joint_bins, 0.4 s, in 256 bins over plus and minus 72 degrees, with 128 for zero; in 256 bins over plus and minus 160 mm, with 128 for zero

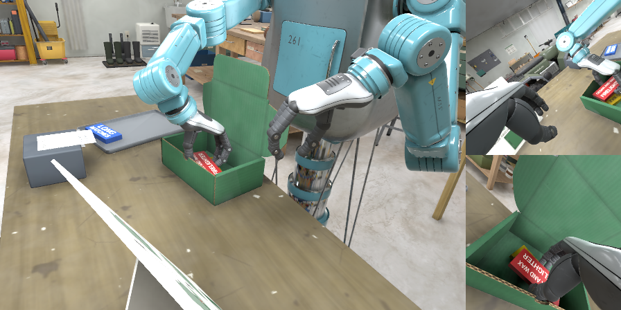R joints 78 -10 -99 30 116 -96 -129, 440 4 43, 0 0 -100, -98 21 0, 40, tips 15 18 124, 21 73 125, 4 73 125. L joints 18 21 9 128 45 -96 1, 443 243 178, 10 -22 -97, -93 33 -17, 34, tips 15 -23 124, 21 -71 126, 4 -72 125. Torso joints 369. Base. Camera 823 536 404, -59 -67 -46, -77 64 6

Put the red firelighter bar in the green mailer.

126 126 128 123 127 128 125 67 128 128 128 128 128 128 128 128 128 128 128 128 128 128 128 128 89 128 128 128 128 128 128 128 128 128 128 128 128 128
